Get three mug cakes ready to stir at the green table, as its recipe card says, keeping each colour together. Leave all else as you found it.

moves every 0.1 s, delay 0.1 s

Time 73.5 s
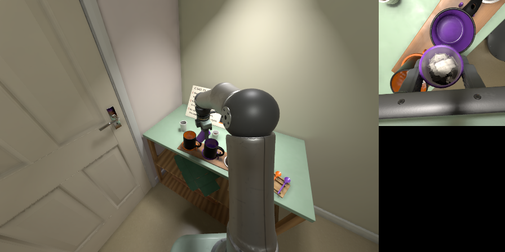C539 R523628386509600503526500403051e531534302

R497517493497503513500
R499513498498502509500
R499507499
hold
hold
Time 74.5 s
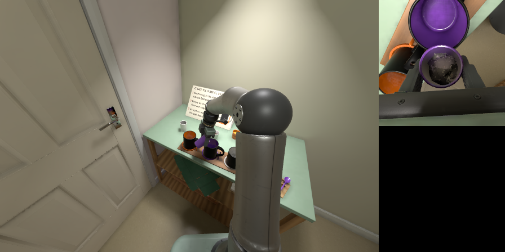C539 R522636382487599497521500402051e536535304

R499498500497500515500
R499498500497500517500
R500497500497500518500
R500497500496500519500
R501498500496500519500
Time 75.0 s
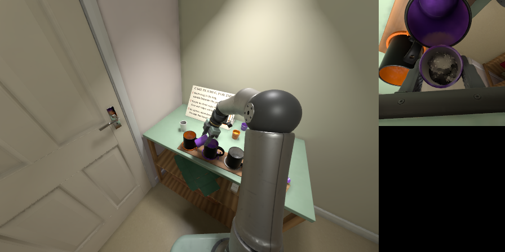C539 R521635382461592492521500402051e544537307

R501498500496500518500
R501498500496500518500
R502498501496501519500
R503497501496500519500
R503496500497500518500
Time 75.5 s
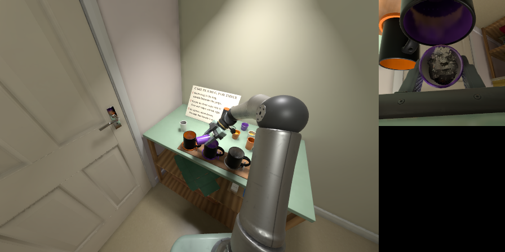C539 R522634382431571486520500402051e556544314

R502495500496500518500e517515512
R503494500496500518500
R504496501496500518500
R505496501496500519500
R504496501496500519500
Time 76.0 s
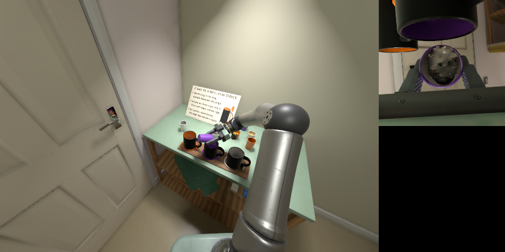C539 R524631382412543481520500402051e566553320

R504496500496500518500
R505496501497500518500
R505497501497500518500
R505498501496500517500
R503498501497500512500
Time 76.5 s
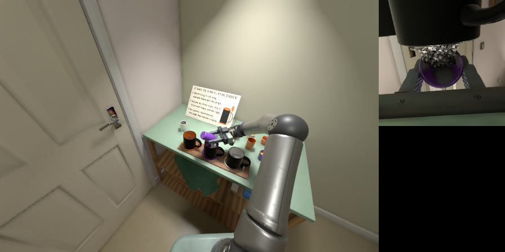C539 R526629382402509480521500402051e577565326

R502499500498500508500
R501499499
hold
hold
hold
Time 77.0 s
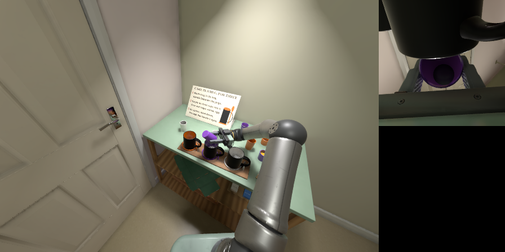C539 R527629383402495479521500402051e581571328

hold
hold
hold
R499500500501500498500
R498500500501500494500
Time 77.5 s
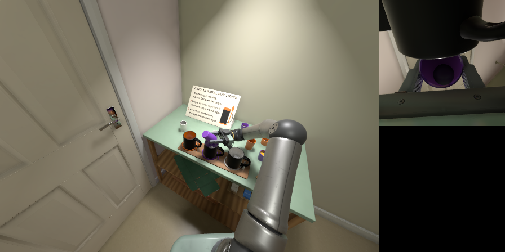C539 R527629383402495479521500402051e581571328

R497499500502500489500
R496499499503500485500
R495499499504500483500
R495499499504500482500
R496500499504500482500
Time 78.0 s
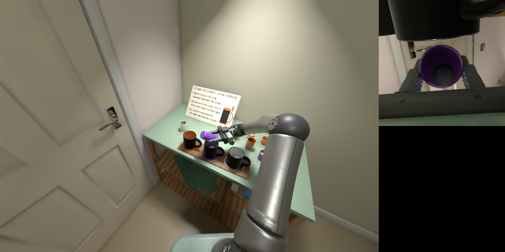C539 R525628382404517480521500402051e575561324

R496501499504500482500
R496501499503500482500
R496501499503500482500
R496501500504500482500
R497501501504500482500
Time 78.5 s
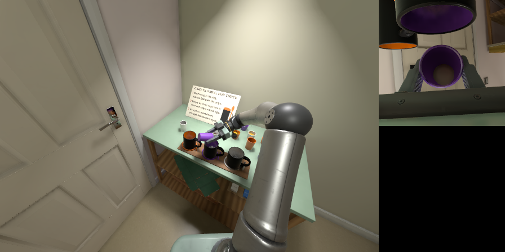C539 R523629382415550482520500402051e564549318

R498499506504499482500
R499498514504498482500e477494499
R499497522504496482500
R499498527504496483500
R501500530504496483500
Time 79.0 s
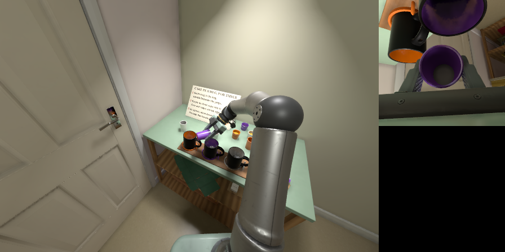C539 R522628388438577485524500403051e552544315

R501503530505495483500
R500505530506495483500
R501507530506496483500
R501509530506496483500
R501510530506496483500
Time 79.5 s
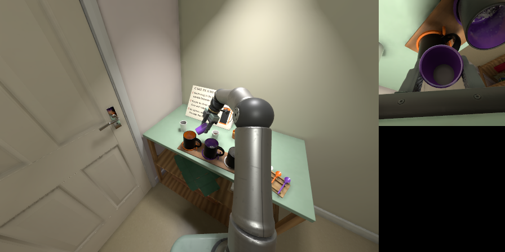C539 R523630404467594489532500405051e543550324

R501510530506495483500
R501511530507495484500
R501512530507496484500
R501513530507496484500
R500513531508495484500
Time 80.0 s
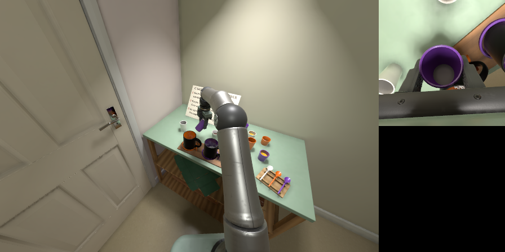C539 R523636421499600500540500408051e531560333

R501513530508495484500
R501513530508495484500
R501514530509495484500
R501513530509495484500
R501513529509496484500
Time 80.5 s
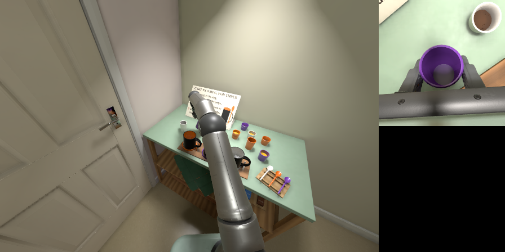C539 R523643438528595516548500412051e520574340

R501514528509496484500
R500515527509495485500
R500516524509495486500
R501517518509496488500
R501515510506498493500
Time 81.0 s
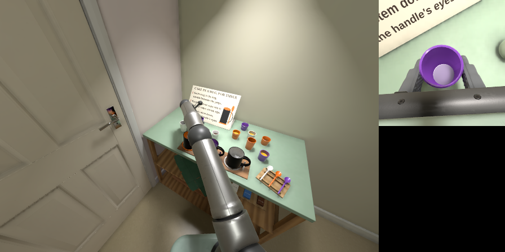C539 R523651453552579534556499417051e510592345

R501513503
R501507500
hold
hold
R500500500500500500523
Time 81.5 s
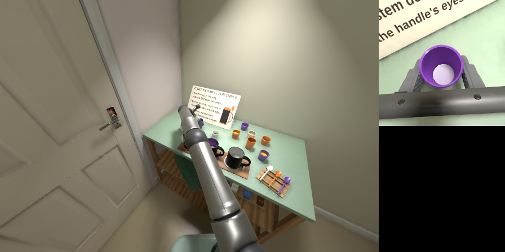C539 R524656455556573539557500418051e508596345

hold
hold
hold
R500500499
R497494498
R494486496
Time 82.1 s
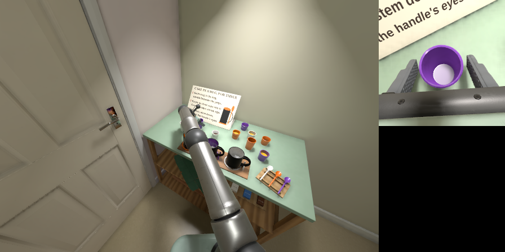C539 R524656455556573539557500418074e508595345

R489474491500503499500
R487464488500506498500
R494465486501511498500
R509474483502516498500
R523491477501517497500
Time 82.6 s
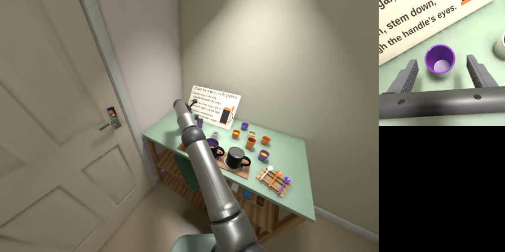C538 R519641450561572534549500413074e505590343

R532504472501517496506
R537512469501517496500e496484493
R538517468500517497500e497489494
R537517468500517497500
R534516471500515497500
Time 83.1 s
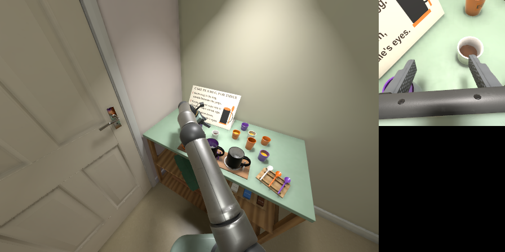C539 R536643435573567514519500402080e504583339

R525512479500511498500
R516508487500507498500
R507504493
R502501498500501500500
hold
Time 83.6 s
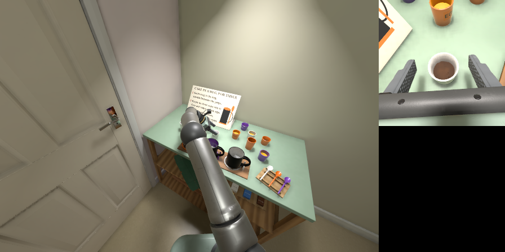C539 R548649425577564501501500400080e504582339

hold
hold
hold
R502507499
R504515499
R507524500
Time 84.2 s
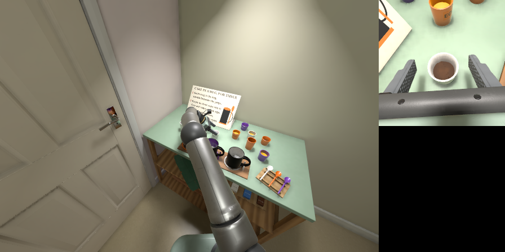C539 R549650425576564501500500400080e505582339

R508529500
R507525500
R504515500
R502506500
hold
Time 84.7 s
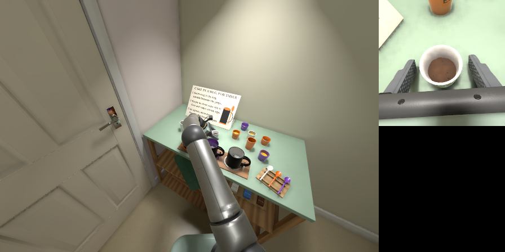C539 R552662425577564501500500400080e505588342

hold
R500500500500500500460
R500500500500500500460
R500500500500500500460
R500500500500500500490
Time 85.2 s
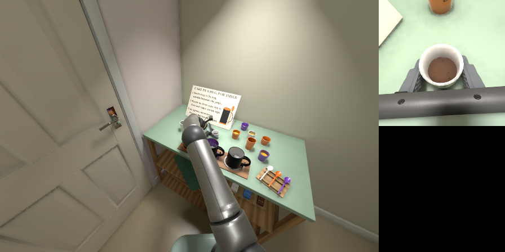C539 R552663425577564501501500400050e505588342

R500495499500500500490
R500487499500501500490
R501477492500504501500
R503468480500509502500
R504463467500511505500
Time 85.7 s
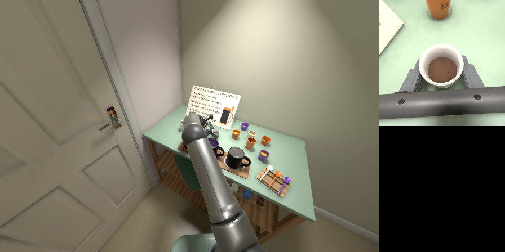C539 R552657423576565499498500400050e506584341

R505467459501512508500
R506471454501512510500
R505475452502511512500
R504478453503511514500
R504481456504511516500e519457465
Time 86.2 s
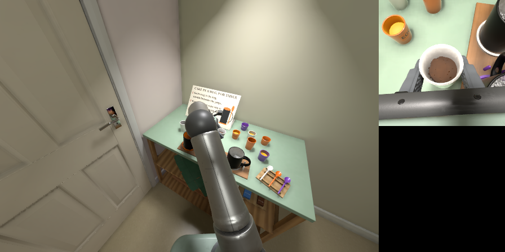C539 R555640401563576486477501403050e511559327

R503485460505510517500
R502488464505508516500
R502491469506508516500
R501494473507508516500
R500498478507507516500
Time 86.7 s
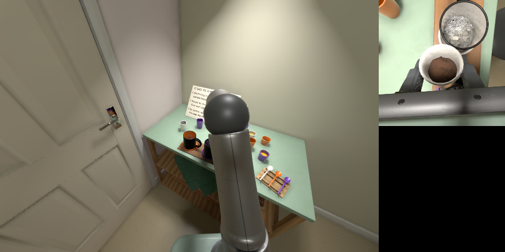C539 R557633380535593485460500408050e522539308

R499503483507506515500
R499506489506505512500
R499507495505504509500
R499505499503502505500
hold
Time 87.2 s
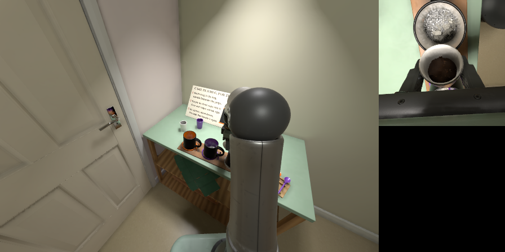C539 R557634372510599495451500413050e531532298

hold
R500500500500500500500
hold
hold
R500500500501500502500
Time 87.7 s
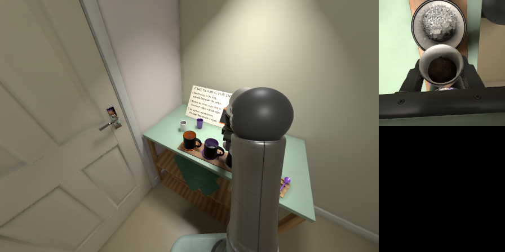C539 R556635372508600496450500413050e532532298

R500499501503500505500
R499499501505500509500
R498498500507500512500
R499498500509500515500
R500498500509500516500
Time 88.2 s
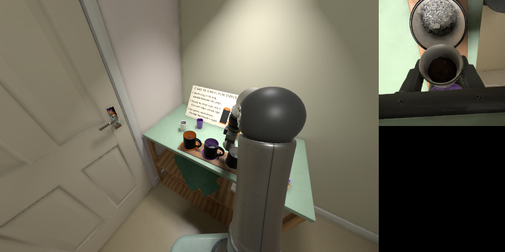C539 R556635372496600503450500413050e535531296

R500499501509500516500
R500500501509500516500
R500500500510500517500
R500499499510500517500
R501499499509500516500
